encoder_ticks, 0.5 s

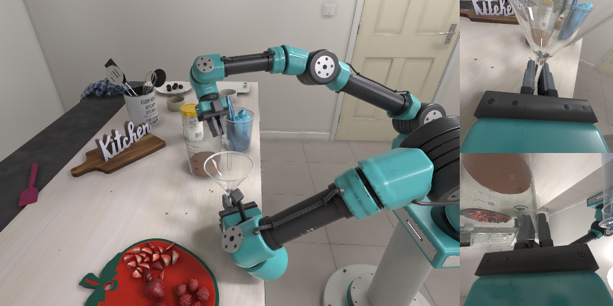R joints -11 61 35 17 96 72, 769 -81 132, -26 55 -79, -86 -51 -8, 11. L joints 11 50 75 79 70 51, 743 175 64, 35 -94 -3, -94 -35 0, 9. Camera 749 722 572, -2 -84 -54, -100 3 -2
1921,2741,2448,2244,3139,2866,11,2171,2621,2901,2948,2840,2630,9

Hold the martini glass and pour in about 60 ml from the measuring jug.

1920,2744,2439,2241,3146,2852,45,2171,2621,2902,2948,2839,2627,7
